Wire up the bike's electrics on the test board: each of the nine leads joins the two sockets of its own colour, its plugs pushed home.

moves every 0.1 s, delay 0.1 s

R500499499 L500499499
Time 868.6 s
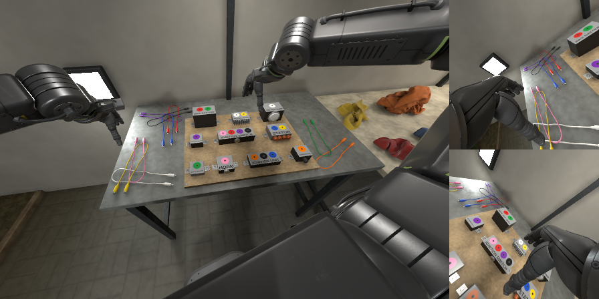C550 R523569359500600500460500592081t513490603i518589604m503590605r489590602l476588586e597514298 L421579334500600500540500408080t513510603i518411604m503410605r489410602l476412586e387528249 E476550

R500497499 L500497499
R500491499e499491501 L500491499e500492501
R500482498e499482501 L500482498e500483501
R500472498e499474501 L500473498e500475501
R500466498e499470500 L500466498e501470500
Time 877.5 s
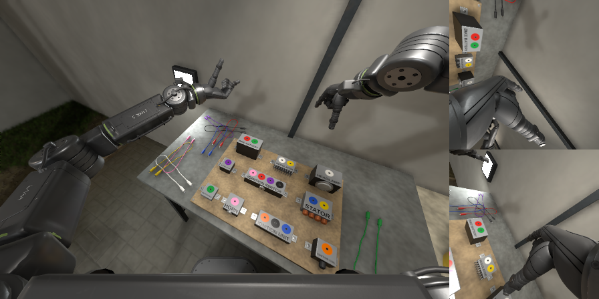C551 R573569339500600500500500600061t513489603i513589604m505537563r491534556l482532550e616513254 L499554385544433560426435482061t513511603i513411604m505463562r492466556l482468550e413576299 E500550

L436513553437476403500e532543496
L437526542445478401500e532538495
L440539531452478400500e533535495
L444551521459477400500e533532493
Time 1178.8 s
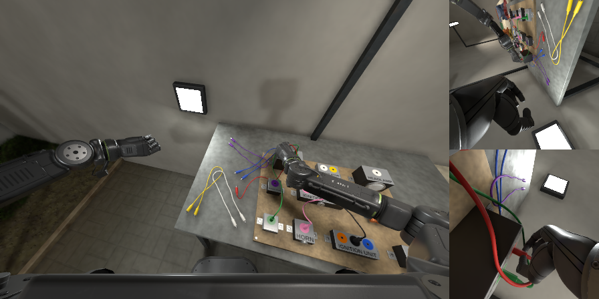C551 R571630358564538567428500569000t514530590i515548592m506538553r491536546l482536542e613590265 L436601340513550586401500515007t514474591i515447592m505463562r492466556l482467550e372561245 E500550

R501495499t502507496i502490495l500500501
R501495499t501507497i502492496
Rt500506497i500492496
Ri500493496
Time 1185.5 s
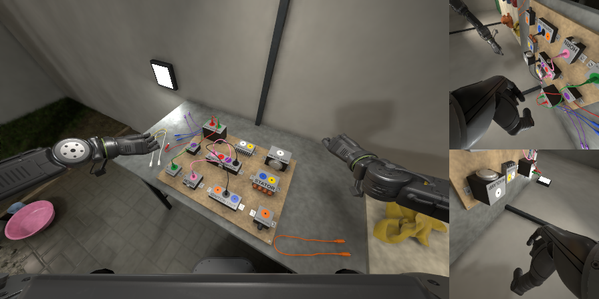C551 R600598335564538567428500569032t512509591i513570592m506537562r492534555l483533550e629548235 L436597340513550586401500515007t514474591i515447592m505463562r492466556l482467550e371558244 E500550

L500480499
L500488499
hold
L500497499
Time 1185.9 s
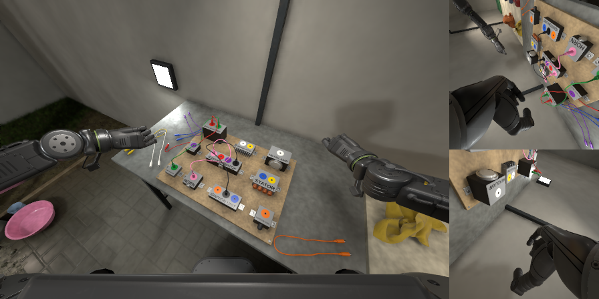C551 R600598335564538567428500569032t512509591i513570592m506537562r492534555l483533550e629548236 L436591340513550586401500515007t514474591i515447592m505463562r492466556l482467550e371557244 E500550

hold
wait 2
L500500499
L499500501501499501500
L497500504503499502500
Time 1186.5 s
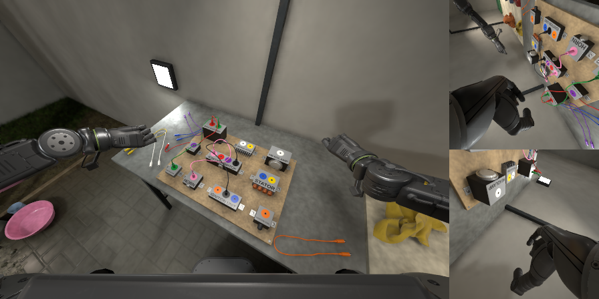C551 R600598335564538567428500569032t512509591i513570592m506537562r492534555l483533550e629548236 L436591341513549586401500515007t514474591i515447592m505463562r492466556l482467550e371557244 E500550

L495500508505498503500
L492499512507497505500
L490499516510496506500
L489497519513495508500
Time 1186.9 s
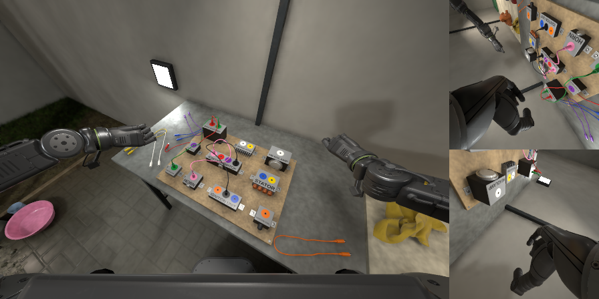C551 R600598335564538567428500569032t512509591i513570592m506537562r492534555l483533550e629548236 L434591344509545589401495513007t514474591i515447592m505463562r492466556l482467550e371559245 E500550

L488495522516494509500
L488492525519495510500e502507509
L490489527521496511500e503506513
L492485528524497512500
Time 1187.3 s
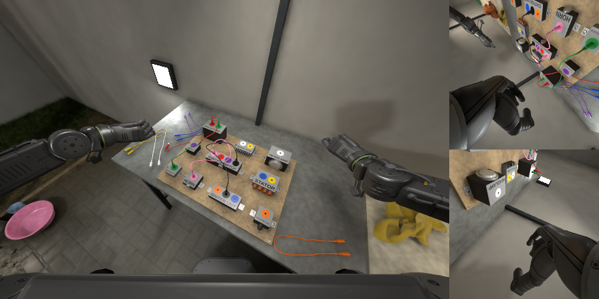C551 R600598335564538567428500569032t512509591i513570592m506537562r492534555l483533550e629548236 L430589352500529596401484505007t514474591i515447592m505463562r492466556l482467550e372561248 E500550

L497481528526499513500e503510516
L502478526529501514500e504510518
Re500500501 L509475524531504515500e506508519
L517473520532508516500e508506521
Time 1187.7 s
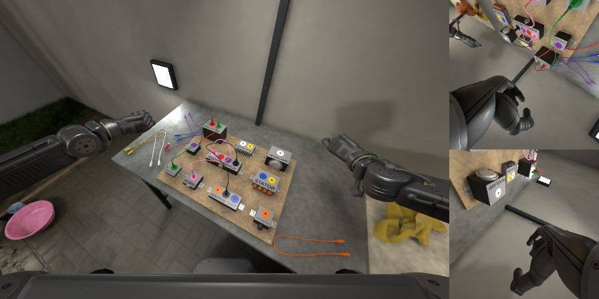C551 R600598335564538567428500569032t512509591i513570592m506537562r492534555l483533550e629548236 L429582362497499600405469497007t514474591i515447592m505463562r492466556l482467550e374564253 E500550

L525474515532512518500e507507522
L535477509532516521500e508506524
L542482503531520524500e509502525
L548490498529523527500e510498527
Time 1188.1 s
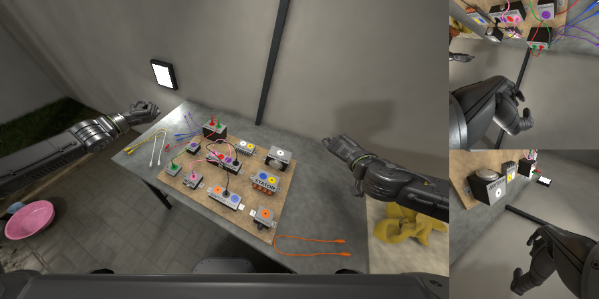C551 R600597335564538567428500569032t512509591i513570592m506537562r492534555l483533550e629548235 L438572367515464592413452495007t514474591i515447592m505463562r492466556l482467550e376566261 E500550

L551500493526526530500e511495528
L551511489523528534500e512493529
L546522487520529538500e513491529
L538533488517528543500e513487528
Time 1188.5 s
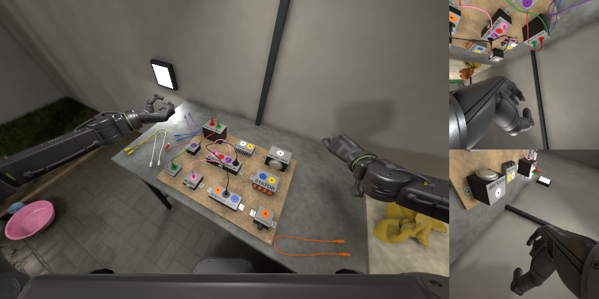C551 R600598335564538567428500569032t512509591i513570592m506537562r492534555l483533550e629548235 L456572364554451569433426500007t514474591i515447592m505463562r492466556l482467550e380564270 E500550

L527542490515526547500e514484528
L513548496513522550500e514482526
L498550502511518552500e515480526
L483547510510514554500e514478522
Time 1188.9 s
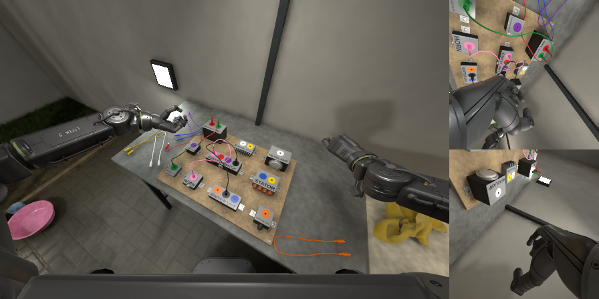C551 R600598335564538567428500569032t512509591i513570592m506537562r492534555l483533550e629548235 L466587360589480541479402498007t514474591i515447592m505463562r492466556l482467550e384559278 E500550

L469541517510509555500e514476521
L457531524511504554500e515475520
L449520529512500553500e514476517
L444509531513498552500e515474516
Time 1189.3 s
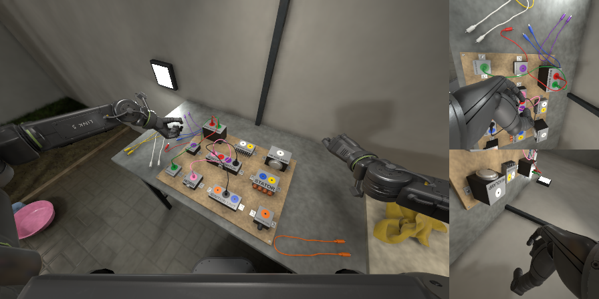C551 R600598335564538567428500569032t512509591i513570592m506537562r492534555l483533550e629548235 L456602366589531532537408485007t514474591i515447592m505463562r492466556l482467550e388551284 E500550

L444498530513497552500e518470517
L448490524511497551500e521465517
L456484517508497547500e522463515
L462480510506497541500e522465513
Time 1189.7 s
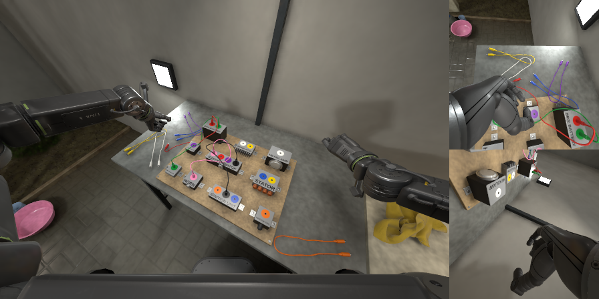C551 R600597335564538567428500569032t512509591i513570592m506537562r492534555l483533550e629548235 L437604375558570541581446477007t514474591i515447592m505463562r492466556l482467550e394541289 E500550

L467477506506497535500e520467509
L470476504506497530500e518470506
L474476503505497525500e516474504
L478479502504497519500e513480503
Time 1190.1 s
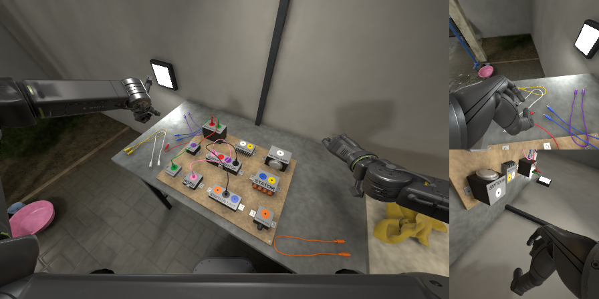C551 R600598335564538567428500569032t512509591i513570592m506537562r492534555l483533550e629548235 L425597378525584548596484477007t514474591i515447592m505463562r492466556l482467550e399531291 E500550

L485484501503498513500
L491491500502498508500
hold
L498499499
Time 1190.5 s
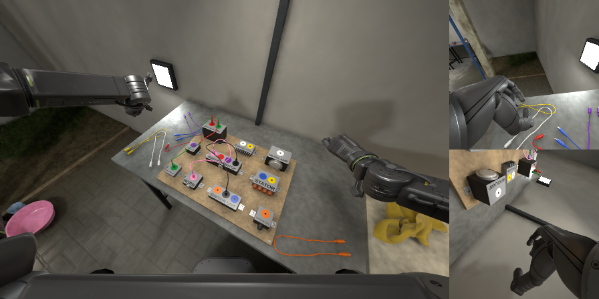C551 R600597335564538567428500569032t512509591i513570592m506537562r492534555l483533550e629548235 L419592379511585551598499479007t514474591i515447592m505463562r492466556l482467550e401527291 E500550

hold
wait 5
L498500499
hold
hold
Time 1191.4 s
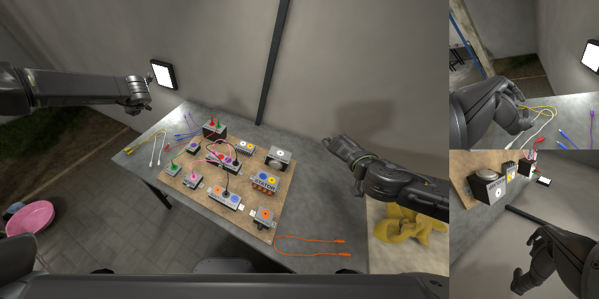C551 R600597335564538567428500569032t512509591i513570592m506537562r492534555l483533550e629548235 L419592379511585551598500480007t514474591i515447592m505463562r492466556l482467550e402527292 E500550

L499499498
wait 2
L500508499
L500519499e497518505
L500533499e494532507
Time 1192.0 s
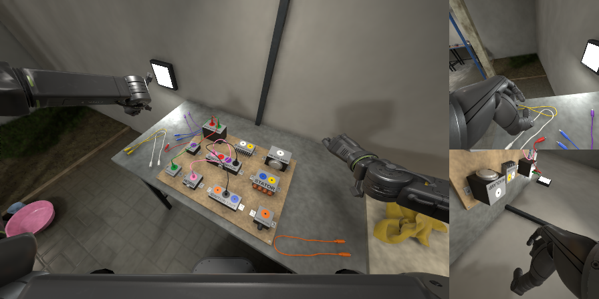C551 R600597335564538567428500569032t512509591i513570592m506537562r492534555l483533550e629548235 L419593379511585551598500480007t514474591i515447592m505463562r492466556l482467550e401529292 E500550

L499543499
L498554499
L499562498e503541511
L500567498e505546511
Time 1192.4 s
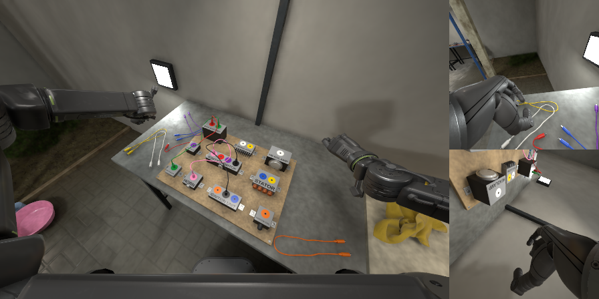C551 R600597335564538567428500569032t512509591i513570592m506537562r492534555l483533550e629548235 L419608380510585551598500480007t514474591i515447592m505463562r492466556l482467550e401541295 E500550

L500569498e509544511
L499570498
L499568498
L500562498501501500500
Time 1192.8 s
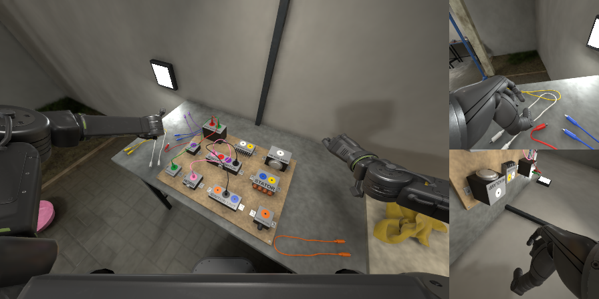C551 R600597335564538567428500569032t512509591i513570592m506537562r492534555l483533550e629548235 L419631379511585551598500480007t514474591i515447592m505463562r492466556l482467550e404555299 E500550

L500554498
L500543498
L500531498
L499518498500500500500
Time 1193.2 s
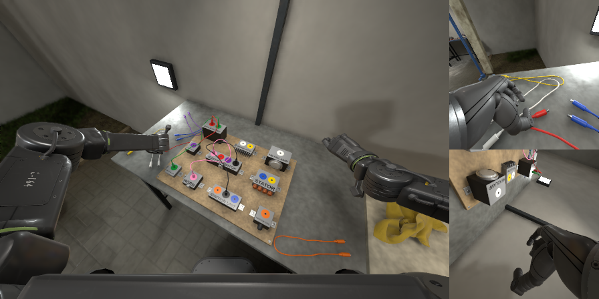C551 R600597335564538567428500569032t512509591i513570592m506537562r492534555l483533550e629548235 L419648379511585552598500479007t514474591i515447592m505463562r492466556l482467550e409565301 E500550

hold
L499502499
hold
hold
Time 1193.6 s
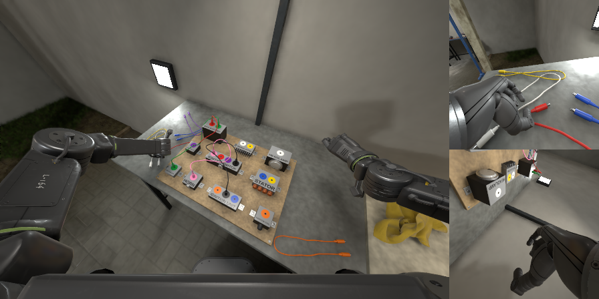C551 R600597335564538567428500569032t512509591i513570592m506537562r492534555l483533550e629548235 L419652379511585552598500479007t514474591i515447592m505463562r492466556l482467550e410567301 E500550

hold
L501503506500501500500
L502507513500502500500
L503512518501502500500
L503514518501502499500
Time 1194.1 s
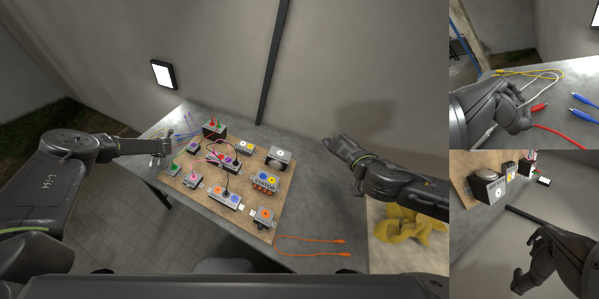C551 R600597335564538567428500569032t512509591i513570592m506537562r492534555l483533550e629548235 L419654383512585551598500478007t514474591i515447592m505463562r492466556l482467550e413570302 E500550

L502515512
L500514507
L499513502
L500510500
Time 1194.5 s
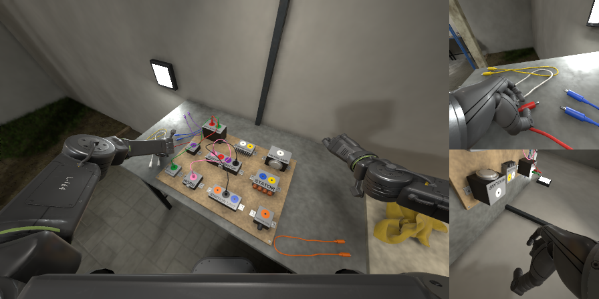C551 R600597335564538567428500569032t512509591i513570592m506537562r492534555l483533550e629548235 L420659386513585552597499477007t514474591i515447592m505463562r492466556l482467550e418575303 E500550

L500506499
hold
L500502499500501500500
hold
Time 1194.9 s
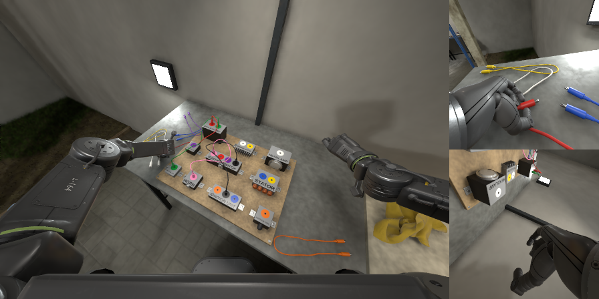C551 R600597335564538567428500569032t512509591i513570592m506537562r492534555l483533550e629548235 L420660387513585552597500477007t514474591i515447592m505463562r492466556l482467550e419576303 E500550

hold
hold
Lt500495500i500505500
L499502499
Li500505500
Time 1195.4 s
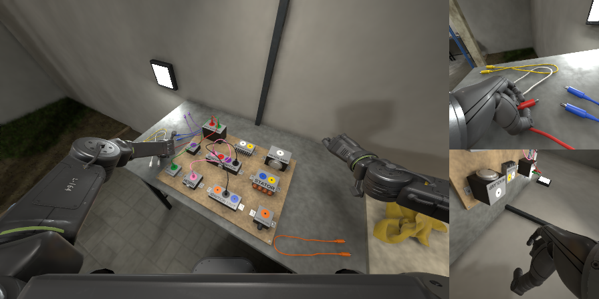C551 R600597335564538567428500569032t512509591i513570592m506537562r492534555l483533550e629548235 L420660387513585551597500476004t514473591i515449592m505463562r492466556l482467550e419576303 E500550

Lt500501499i500501499
Lt501495496i502507496m500500499r500500499l500500499
Lt502488493i503513492m500500497r500500497l500500498
Lt502484491i503516490l501500498
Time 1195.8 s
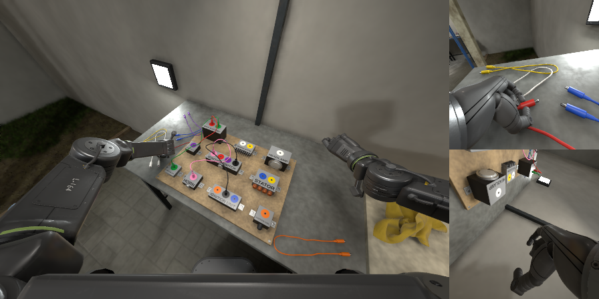C551 R600597335564538567428500569032t512509591i513570592m506537562r492534555l483533550e629548235 L420660387513585551597500476001t515471590i516451591m505463562r492466555l482467550e419576303 E500550

Lm500500497l501500498
Lm500500497r500500498l501500498
Lt502484491r500500498
Li503515491m500500497r500500498l500500498
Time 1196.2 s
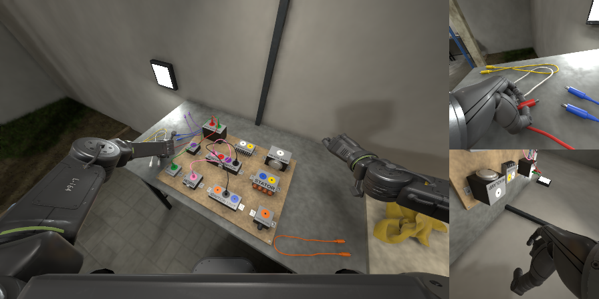C551 R600597335564538567428500569032t512509591i513570592m506537562r492534555l483533550e629548235 L420660387513585551597500476001t515471590i516452591m505463558r492466552l483467547e419576303 E500550

Lr500500498l500500498
L501500499
L501497499t502483491m500500498r500500498l500500498
L500490499
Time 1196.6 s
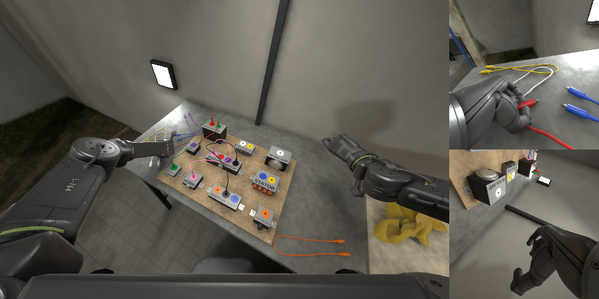C551 R600597335564538567428500569032t512509591i513570592m506537562r492534555l483533550e629548235 L420660387513585551597500476000t515471590i515452591m506463555r492467550l482467545e419576303 E500550

L500481499
L499474499i503516490m500499498r500499498l500499499
L499473498
L499478498
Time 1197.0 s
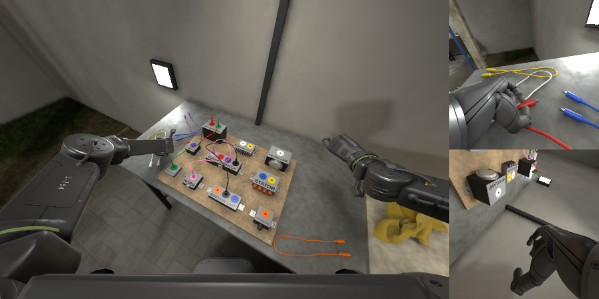C551 R600597335564538567428500569032t512509591i513570592m506537562r492534555l483533550e629548235 L420654386513585552597500476000t514470590i516452592m506463553r492466548l482466544e415571303 E500550

hold
L500494499
Lt503483490i503516489r499499499l500499499
hold
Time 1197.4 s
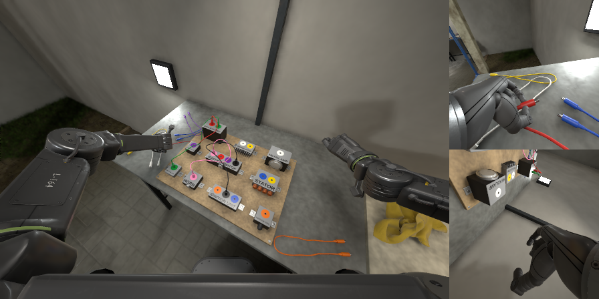C551 R600597335564538567428500569032t512509591i513570592m506537562r492534555l483533550e629548235 L420650386513585552597500476001t514470591i516452592m506462552r492466548l482466543e414568302 E500550

L499499499
hold
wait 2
L499499499
hold
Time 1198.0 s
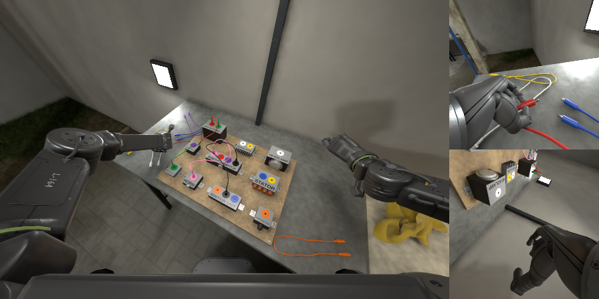C551 R600597335564538567428500569032t512509591i513570592m506537562r492534555l483533550e629548235 L420650386513585552597500476000t514470591i515452592m506462552r491465547l482465543e414568302 E500550

hold
L499490501
L499479502500499499500e498487503
L503465503500498497500e493475500
L508457502500498494500
L519453499499499488500
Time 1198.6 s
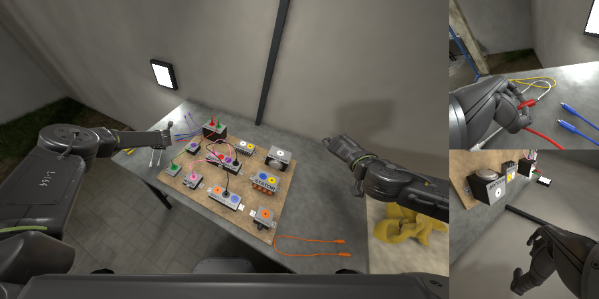C551 R600598335564538567428500569032t512509591i513570592m506537562r492534555l483533550e629548235 L420643387514584552597498477000t514470591i515452592m506462552r491465547l482465543e412562302 E500550

L529455496499499481500
L537464492498499477500
L542472490498498475500
L543481488497498474500
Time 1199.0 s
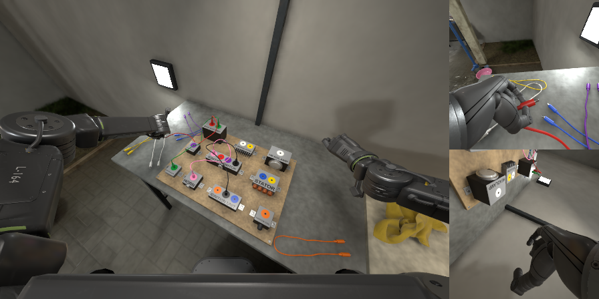C551 R600598335564538567428500569032t512509591i513570592m506537562r492534555l483533550e629548235 L430629386529581551595478479000t514470591i515452592m506462552r491465547l482465543e407554300 E500550

L544485488497498474500
L543488487496498474500
L543489486496497474500
L542489486496496474500
